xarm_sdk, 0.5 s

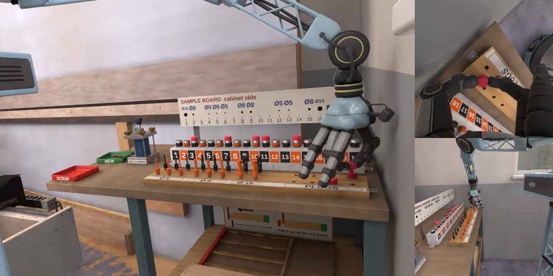R 334 -779 59, 2 -3 -100, -50 86 -3, 17, tips 0 -23 157, 30 113 167, 0 17 158, -30 116 164. Base. Camera -398 -556 311, 97 16 -20, 14 -98 -10
arm.set_servo_cartesian([334.5, -778.7, 58.9, -178.1, 0.1, -149.7])
arm.set_gripper_position(93)
arm.move_thumb(0.0, -23.1, 156.8)
arm.move_index(30.3, 112.6, 167.1)
arm.move_middle(0.0, 16.9, 158.4)
arm.move_ring(-30.3, 115.7, 164.1)
base.move(0.0, 0.0, 0.0)

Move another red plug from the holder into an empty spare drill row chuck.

arm.set_servo_cartesian([438.8, -774.2, 115.9, -178.3, 0.1, -146.8])
arm.set_gripper_position(10)
arm.move_thumb(0.0, -8.6, 149.9)
arm.move_index(30.3, 108.3, 169.8)
arm.move_middle(0.0, -6.1, 146.4)
arm.move_ring(-30.3, 100.5, 174.2)
